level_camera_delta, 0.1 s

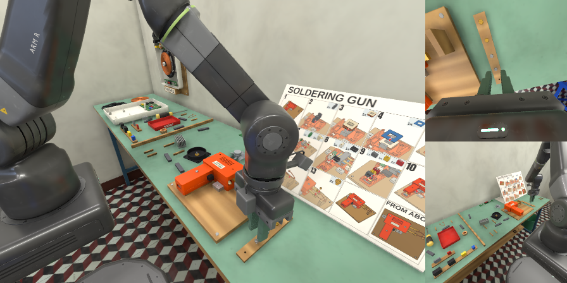R 74 351 269, -1 100 0, 45 0 -89, 19. Base. Camera 402, -3 47 88, 100 5 0

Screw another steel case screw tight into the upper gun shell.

R501508500500479499500 B500500500
